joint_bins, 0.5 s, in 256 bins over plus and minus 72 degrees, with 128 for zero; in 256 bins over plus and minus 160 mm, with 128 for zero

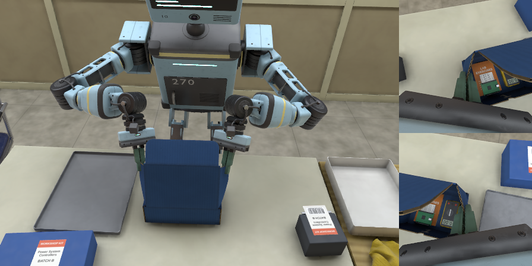R joints 103 42 -72 113 57 -81 43, 571 -148 198, 53 15 -84, 41 -91 9, 2. L joints 95 36 -63 113 52 -89 41, 567 126 199, 53 -15 -84, -41 -91 -9, 2. Torso joints 400. Base. Camera 1314 71 934, -78 -3 -62, -5 100 1

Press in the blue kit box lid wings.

123 115 123 137 98 106 190 0 121 115 123 136 96 108 184 0 128 128 128 128
